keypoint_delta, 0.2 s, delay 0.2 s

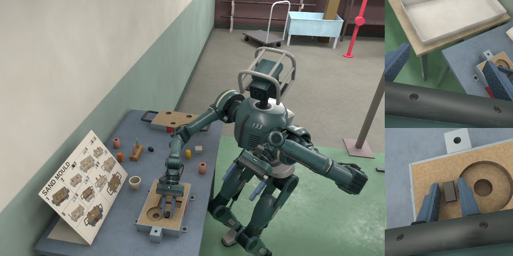R -100 1000 849, -12 73 -68, -98 1 18, 26. L 162 742 742, -61 57 -54, -66 0 75, 110. Base. Camera 1067, 0 56 83, 100 -1 0

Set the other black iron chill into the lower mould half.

R500488503500500499492500502 L500500500
